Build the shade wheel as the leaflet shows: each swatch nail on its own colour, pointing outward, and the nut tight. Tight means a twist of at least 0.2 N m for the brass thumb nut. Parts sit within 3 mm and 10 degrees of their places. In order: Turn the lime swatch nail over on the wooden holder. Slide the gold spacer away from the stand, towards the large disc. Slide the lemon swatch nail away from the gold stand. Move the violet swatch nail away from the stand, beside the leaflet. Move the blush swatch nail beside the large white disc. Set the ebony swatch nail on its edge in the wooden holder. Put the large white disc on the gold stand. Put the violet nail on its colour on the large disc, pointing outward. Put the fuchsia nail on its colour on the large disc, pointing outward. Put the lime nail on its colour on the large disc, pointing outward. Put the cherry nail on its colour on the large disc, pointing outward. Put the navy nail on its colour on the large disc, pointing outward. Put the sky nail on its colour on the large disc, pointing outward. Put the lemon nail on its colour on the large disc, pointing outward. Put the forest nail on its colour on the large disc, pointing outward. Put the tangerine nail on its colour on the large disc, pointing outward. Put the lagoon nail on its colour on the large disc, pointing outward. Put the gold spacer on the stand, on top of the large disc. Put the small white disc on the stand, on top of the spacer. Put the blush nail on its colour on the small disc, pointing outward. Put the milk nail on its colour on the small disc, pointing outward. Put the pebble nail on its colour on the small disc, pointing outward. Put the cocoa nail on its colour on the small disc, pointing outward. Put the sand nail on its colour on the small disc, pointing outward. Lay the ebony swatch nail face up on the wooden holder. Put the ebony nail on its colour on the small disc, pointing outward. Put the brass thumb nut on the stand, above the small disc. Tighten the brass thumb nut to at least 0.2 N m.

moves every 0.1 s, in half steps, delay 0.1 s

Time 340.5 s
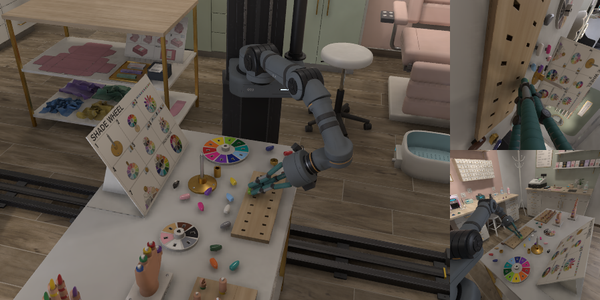C535 R528737543424561521448461424012e566661574

R500506500
R500506500
hold
R501504498
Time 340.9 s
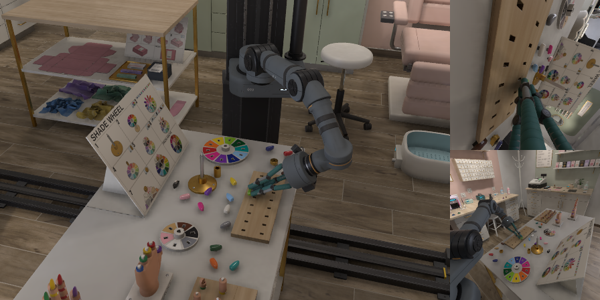C535 R528738543424561521448461424012e566662574

R501506498
R500500500
hold
hold
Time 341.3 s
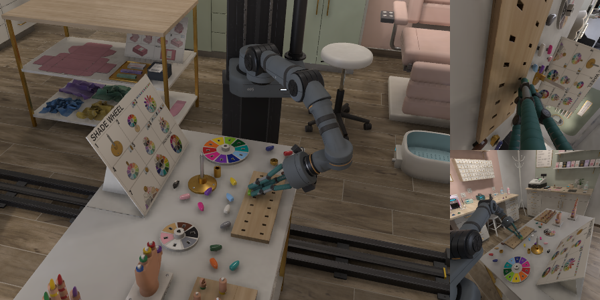C535 R528738543424561521448461424012e566662574

hold
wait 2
R500500500500500500512
hold
hold
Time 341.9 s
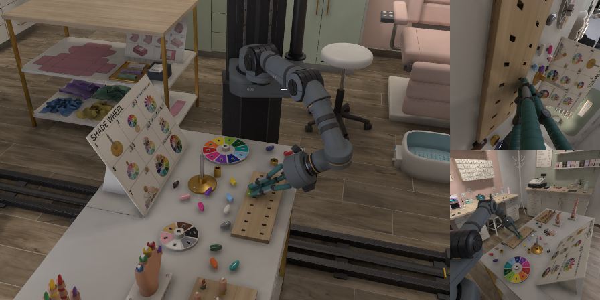C535 R528738543424562521448461424015e566662574

hold
R501500498
R505496498
R510492496
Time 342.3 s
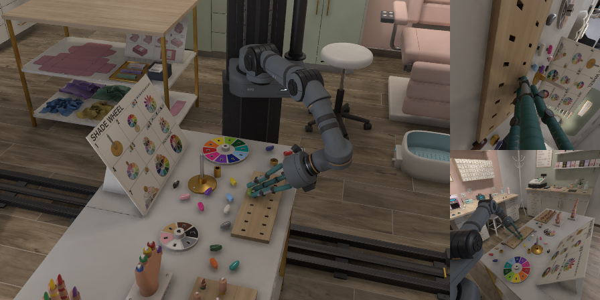C535 R528737543424561521448461424024e566662574

R509486499499500497500
R502482501498500495500
R493478501496500488500
R493478501495500481527
